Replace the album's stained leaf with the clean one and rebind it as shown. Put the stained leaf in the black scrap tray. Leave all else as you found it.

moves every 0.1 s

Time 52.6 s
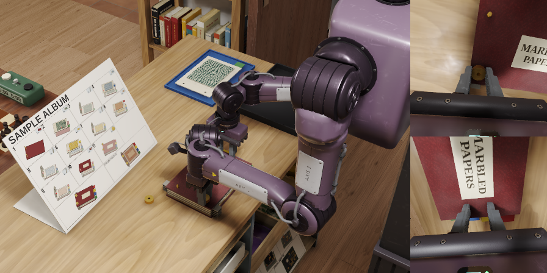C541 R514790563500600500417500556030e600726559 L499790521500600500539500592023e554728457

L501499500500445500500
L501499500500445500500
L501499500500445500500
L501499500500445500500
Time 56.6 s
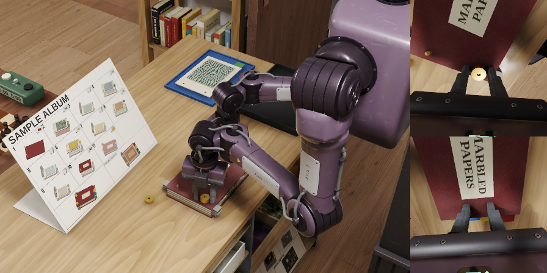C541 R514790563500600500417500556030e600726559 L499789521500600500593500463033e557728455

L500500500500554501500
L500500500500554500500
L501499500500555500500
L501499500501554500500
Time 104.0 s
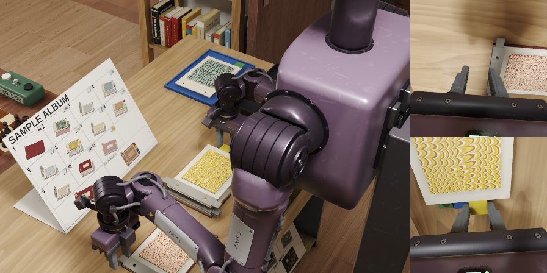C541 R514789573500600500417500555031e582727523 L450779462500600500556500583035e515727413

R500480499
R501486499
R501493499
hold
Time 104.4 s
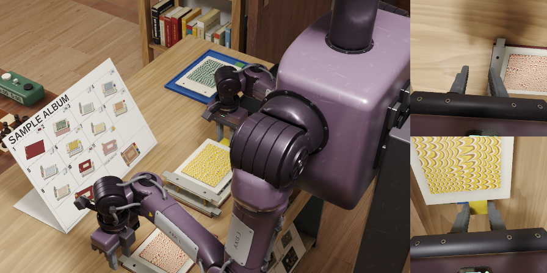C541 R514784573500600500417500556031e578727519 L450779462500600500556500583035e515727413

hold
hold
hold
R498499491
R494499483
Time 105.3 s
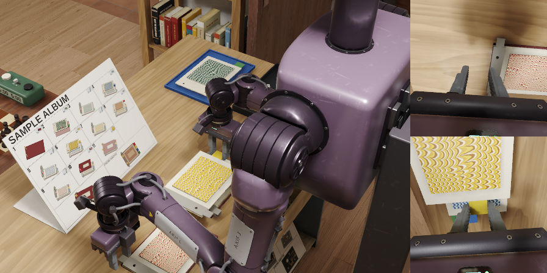C541 R508784557501600500417500556031e580728515 L450779462500600500556500583035e515727413

R487500467
R487500467
R488500468
R488500468
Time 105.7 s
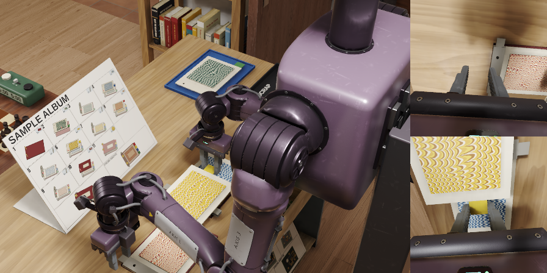C541 R502784543500600500417500556031e582728513 L450779462500600500556500583035e515727413

R487500468499500501500
R487500467
R487499467
R488499468
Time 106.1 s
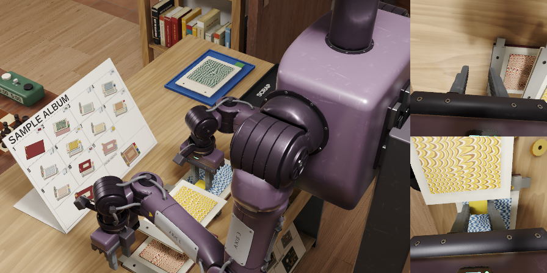C541 R496785528500600500417500556031e581728512 L450779462500600500556500583035e515727413

R488499468
R488501468
R489506470
R490511475
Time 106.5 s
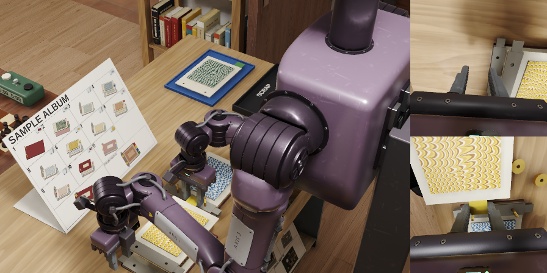C541 R491787515500600500417500556031e578728513 L450779462500600500556500583035e515727413

R494518484
R498522492
R500520498
R501515500
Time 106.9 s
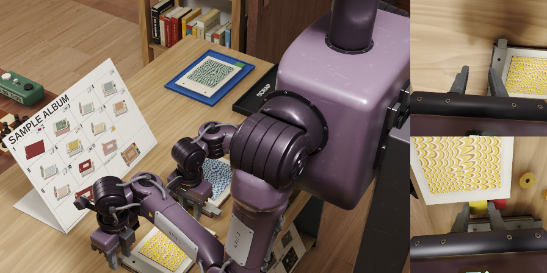C541 R489795512500600500417500556031e575727518 L450779462500600500556500583035e515727413

R502508500
hold
R501500500
hold
R501500500501500500514
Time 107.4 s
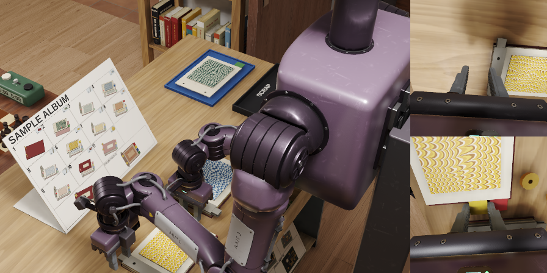C541 R489797512500600499417500556031e575727519 L450779462500600500556500583035e515727413

hold
hold
hold
hold
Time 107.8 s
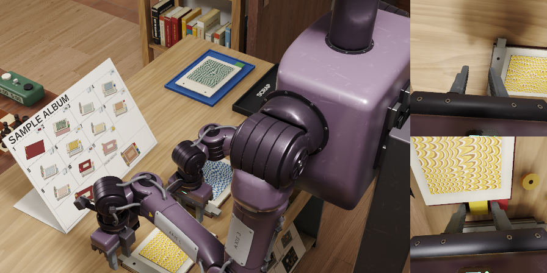C541 R489797512500600500417500556045e575727519 L450779462500600500556500583035e515727413

hold
R501498500
R501490500
R501481500
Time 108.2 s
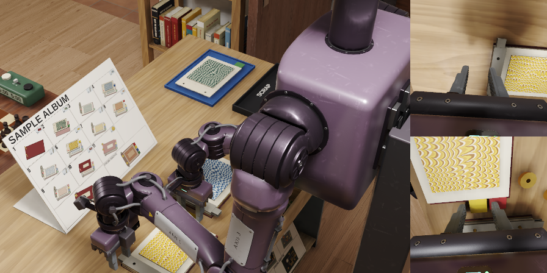C541 R489795512500600500417500556045e576727519 L450779462500600500556500583035e515727413

R502475501
R504474504
R510482514
R516492525
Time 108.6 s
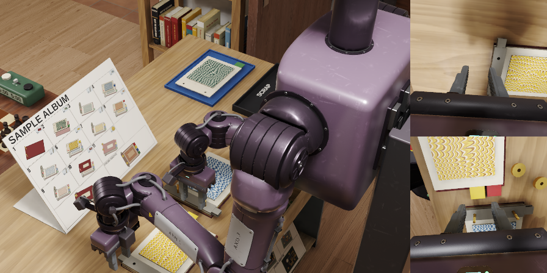C541 R492785516500600500417500556045e578728513 L450779462500600500556500583035e515727413

R523497536
R527499542
R528500545
R528500545
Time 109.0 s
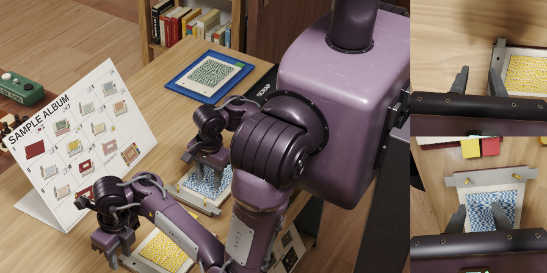C541 R503785535500600500417500556045e584728511 L450779462500600500556500583035e515727413

R528500545
R528499545500500500500
R529499545
R528500544
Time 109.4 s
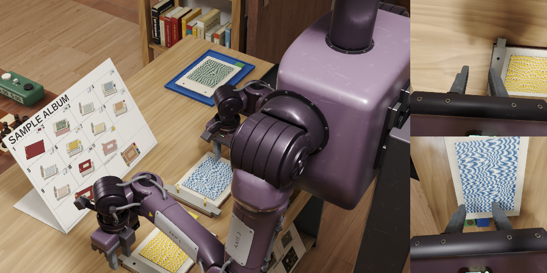C541 R515785555500600500417500555045e586728510 L450779462500600500556500583035e515727413

R524503539
R520506532
R513510520
R506512509
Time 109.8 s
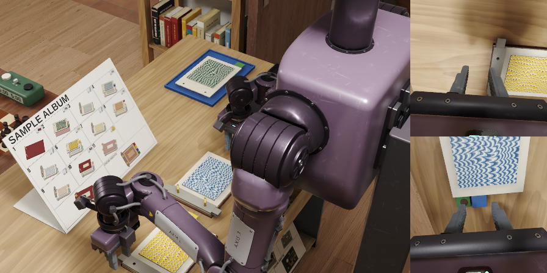C541 R522789567500600500417500555045e586728514 L450779462500600500556500583035e515727413

R503508502
hold
hold
hold
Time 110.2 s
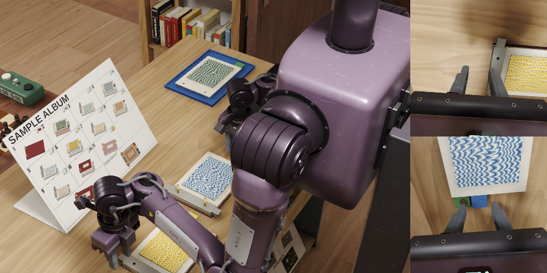C541 R522790567500600500417500556045e588728516 L450779462500600500556500583035e515727413

R500506500
R499514500
R500515500
R501512500
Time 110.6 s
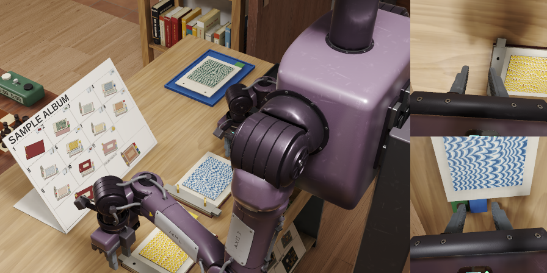C541 R522796568500600500417500556045e591728520 L450779462500600500556500583035e515727413

R501507500
hold
hold
R500499499500500500460
R501499499500500500460
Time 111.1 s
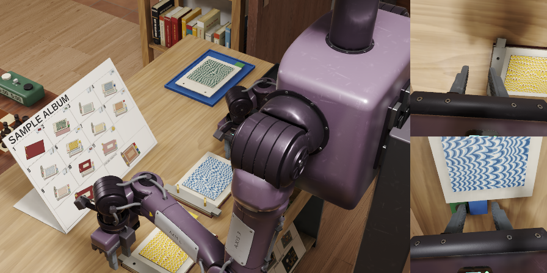C541 R522797568500600500417500556045e592728522 L450779462500600500556500583035e515727413

R501499499500500500460
hold
R500499499500500500461
hold
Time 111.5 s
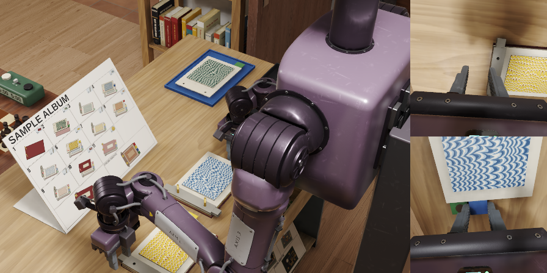C541 R522797568500600500417500556031e592728522 L450779462500600500556500583035e515727413

hold
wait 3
R501492500
R501483500
R500477499
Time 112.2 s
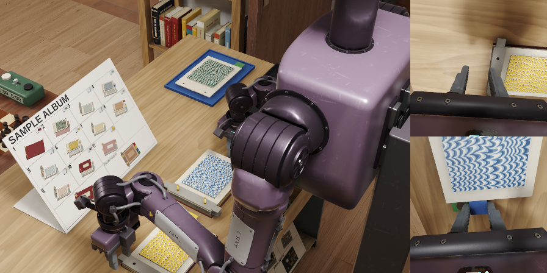C541 R522794568500600500417500556031e590728519 L450779462500600500556500583035e515727413

R500475498
R501477499
R501483500
R501491500
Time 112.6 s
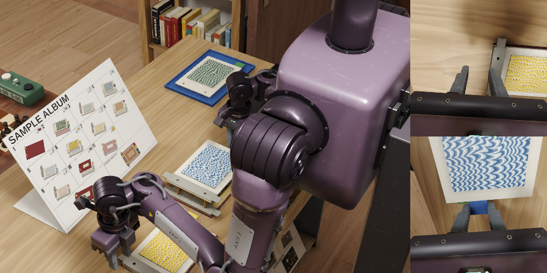C541 R522785567500600500417500555031e583728512 L450779462500600500556500583035e515727413

hold
hold
hold
R497499490
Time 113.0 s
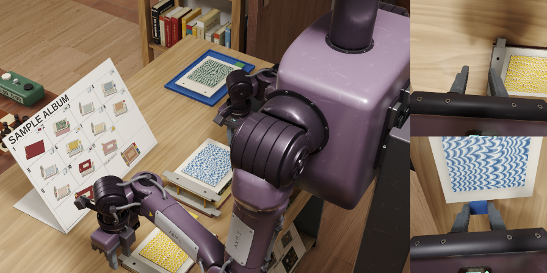C541 R522784568500600500417500556031e583728511 L450779462500600500556500583035e515727413

R493499481
R489500473
R487500467
R486500465
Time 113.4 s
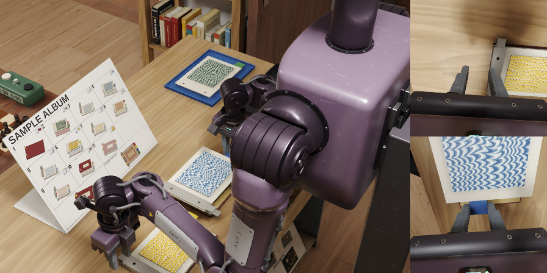C541 R517784557500600500417500556031e586728509 L450779462500600500556500583035e515727413

R487500465
R486500465499500501500
R486500465
R486500465
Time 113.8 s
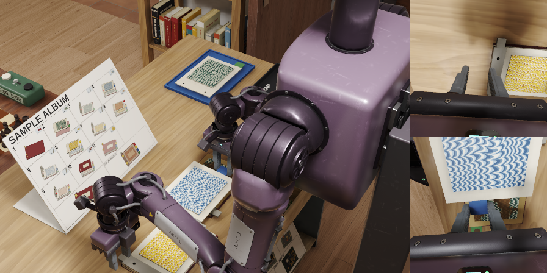C541 R511784541500600500417500556031e588728508 L450779462500600500556500583035e515727413

R486500465
R486500465
R486499465
R486499465
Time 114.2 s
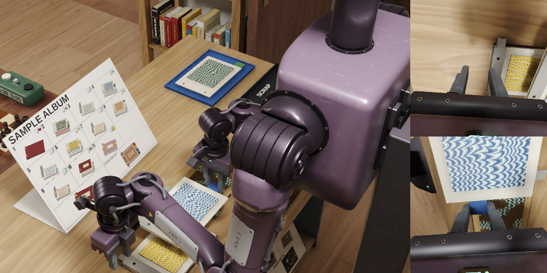C541 R504784526500600500417500556031e588728509 L450779462500600500556500583035e515727413

R487500465
R487502466
R487504468
R491513476
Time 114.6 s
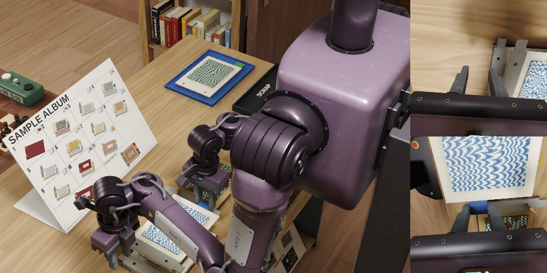C541 R498786511500600500417500556031e585728511 L450779462500600500556500583035e515727413

R494521484
R498521493
R501517499
R502509501
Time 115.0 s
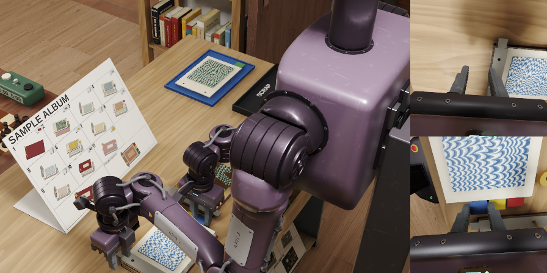C541 R496794507500600500417500556031e582728517 L450779462500600500556500583035e515727413

hold
hold
hold
R501500500500500500514
hold
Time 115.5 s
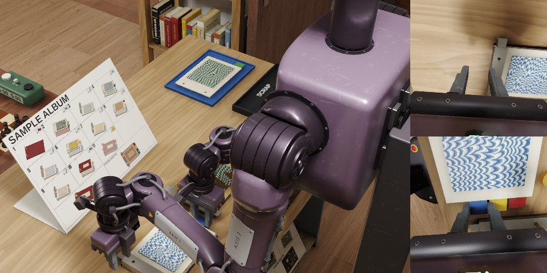C541 R497795507500600500417500556031e582728517 L450779462500600500556500583035e515727413

hold
hold
hold
R501499500
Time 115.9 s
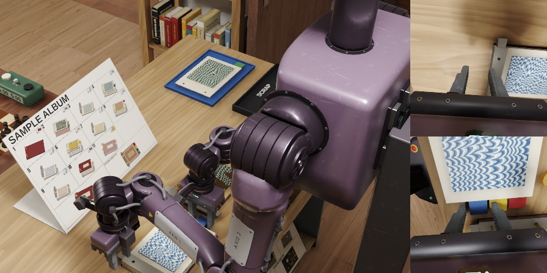C541 R497795507500600500417500556045e582728517 L450779462500600500556500583035e515727413

R501498500 L502499501
R501492500 L505500506
R501484500 L508502512
R501478500 L512504520
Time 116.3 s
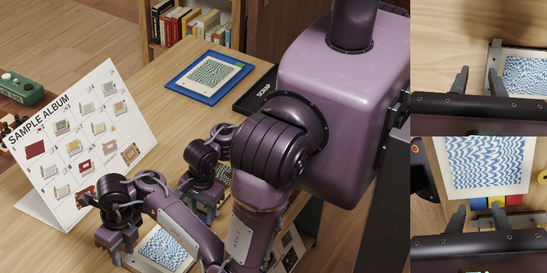C541 R497791507500600500417500556045e583728515 L452780466500600500556500583035e515727413

R503477503 L515505526
R506483513 L517506532
R510492521 L519507534
R512497527 L518507532
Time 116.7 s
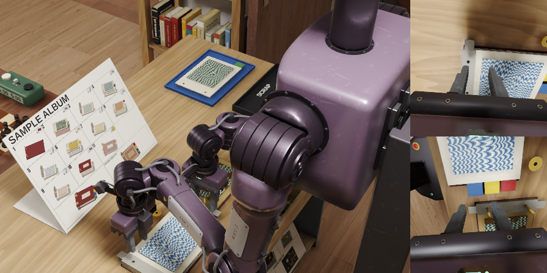C541 R499785512500600500417500556045e585728510 L458783478500600500556500583035e515728420

R512499528 L515505527
R509499523 L511503519
R507500514 L507502512
R504499506 L504501505
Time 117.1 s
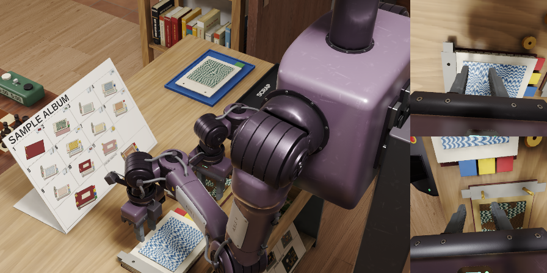C541 R502785522500600499417500556045e587728509 L463785487500600499556500583035e516727426

R502499502 L502500501
L501499499
hold
B500499500
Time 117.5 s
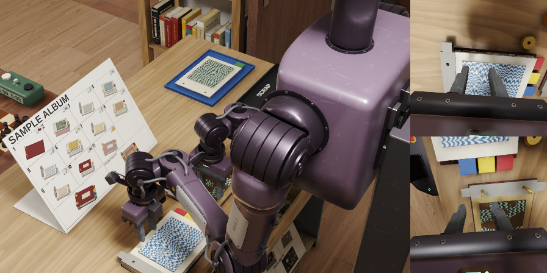C541 R503785523500600500417500556045e587728509 L463785487500600500556500583035e516727426

B500493500
B500482500
B500469500
B500457500
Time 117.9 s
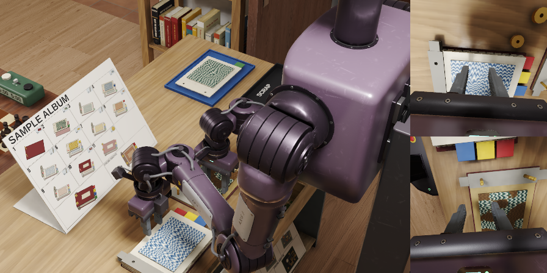C541 R506784528500600500417500556045e591728515 L466785492501600500556499583035e520727432

B500449500
B500445500
B500445500
R499499497 B500448500
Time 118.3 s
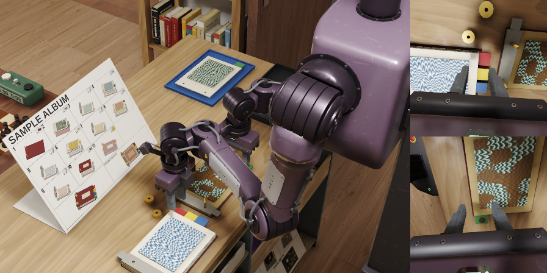C541 R520785549500600500417500556045e605728535 L480785513500600499556500583035e534727452

B500454500
B500464500
B500475500
B500488500
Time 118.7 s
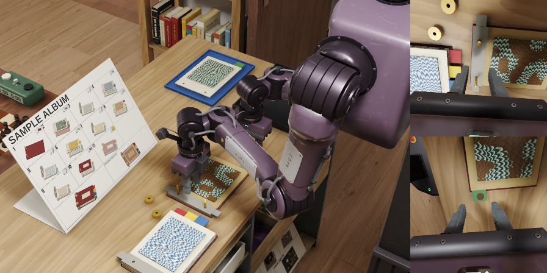C541 R530785563500600499417500556045e614728549 L490785528500600499556501583035e543727465

hold
hold
hold
hold
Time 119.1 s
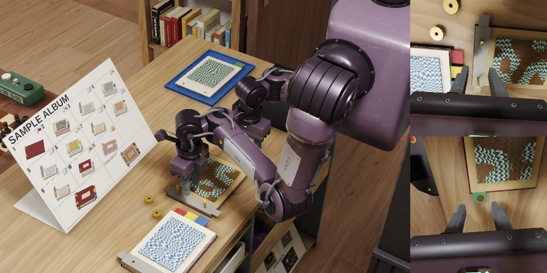C541 R529785562500600500417500556045e614728549 L489785526500600500556500583035e543727466

hold
hold
hold
hold
